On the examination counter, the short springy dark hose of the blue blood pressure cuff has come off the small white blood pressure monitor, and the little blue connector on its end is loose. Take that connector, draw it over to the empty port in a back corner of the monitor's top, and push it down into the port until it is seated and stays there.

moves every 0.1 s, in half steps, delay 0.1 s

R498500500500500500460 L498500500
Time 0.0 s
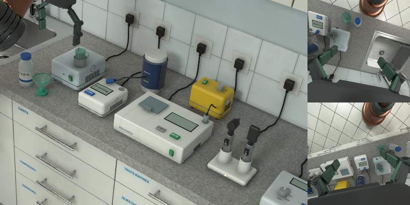C534 R445696627500600500418500557138e420648543 L412693727500600500418500557138e335655692

R503508506506496499460
R512520516514490498460
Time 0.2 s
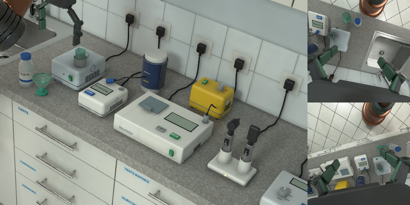C534 R445696627500600500418500557133e420649543 L412693727500600500418500557138e335655693

R519532525523482497460e573622479
R524538531527478495460e602676493
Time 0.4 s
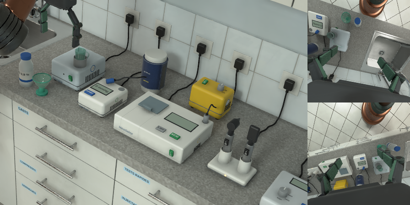C534 R446698629501600506416498553117e424655541 L412693727500600500418500557138e334655693

R524542535529476494460e602696507
R529548542534472490460e579684514
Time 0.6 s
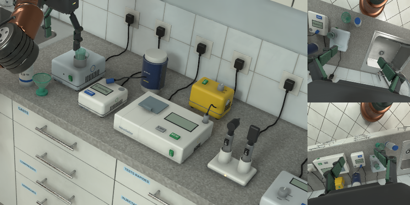C534 R448701631501599514412495548099e433671541 L412693727500600500418500557138e334655693

R537562555540462487460e546666500
R550576567545450481461e527662491
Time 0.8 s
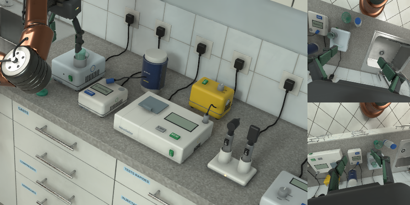C534 R451705635503597523408493539080e438684542 L412693727500600500418500557138e334655693

R563588579547436476500e518664498 L498498500
R572594588544428469500e513654510
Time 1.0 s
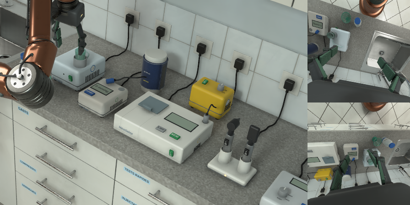C534 R455712641503593536403494523062e439696542 L412693727500600500418500557138e335655692

R574592596537420464500
R574588598527416463500
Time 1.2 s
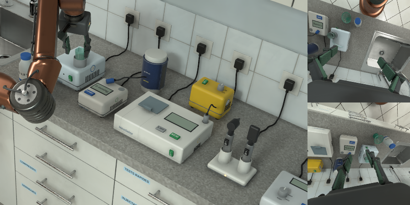C534 R461719648502589546400500503051e440707543 L412693727500600500418500557138e335655692

R572578598515412462500
R571570592503410462500
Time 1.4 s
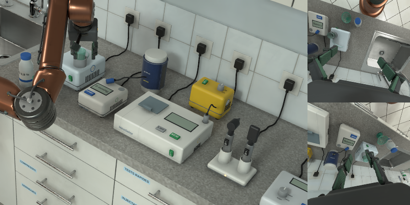C534 R466726655499586551403510480050e442713547 L412693727500600500418500557138e335655692

R568562587492410465500
R562554581484410470500
